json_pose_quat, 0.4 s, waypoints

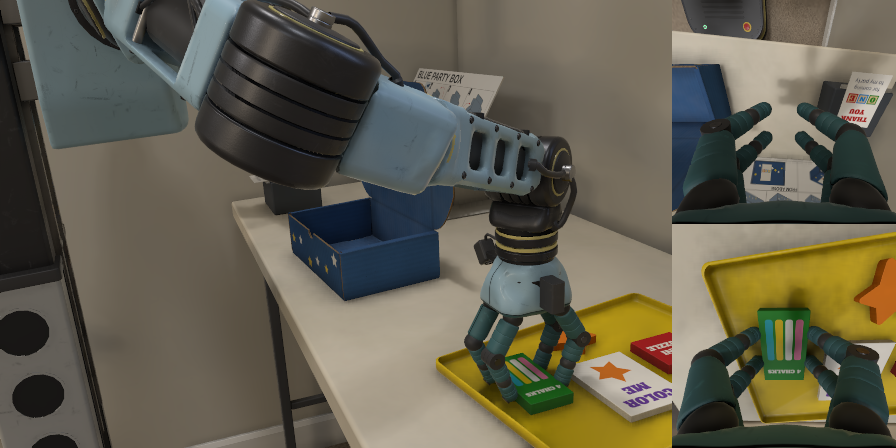R 388 -377 20, 0 0 -100, 100 -6 0, 46, tips 19 -31 131, 19 31 131, -19 31 131, -19 -31 131. L 354 334 187, 0 0 -100, 1 100 0, 25, tips 19 21 131, 19 -21 131, -19 -21 131, -19 21 131. Base. Camera 14 -870 389, 32 90 -30, 93 -36 -9
{"right": {"position": [0.388, -0.377, 0.020], "rotation": [0.000, -0.727, -0.687, 0.002], "gripper": 0.046, "thumb": [0.019, -0.031, 0.131], "index": [0.019, 0.031, 0.131], "middle": [-0.019, 0.031, 0.131], "ring": [-0.019, -0.031, 0.131]}, "left": {"position": [0.354, 0.334, 0.187], "rotation": [0.000, 0.003, 1.000, 0.001], "gripper": 0.025, "thumb": [0.019, 0.021, 0.131], "index": [0.019, -0.021, 0.131], "middle": [-0.019, -0.021, 0.131], "ring": [-0.019, 0.021, 0.131]}, "base": [0.000, 0.000, 0.000]}

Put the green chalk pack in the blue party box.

{"right": {"position": [0.386, -0.359, 0.061], "gripper": 0.031, "thumb": [0.019, -0.024, 0.129], "index": [0.019, 0.019, 0.128], "middle": [-0.019, 0.019, 0.128], "ring": [-0.019, -0.018, 0.129]}}
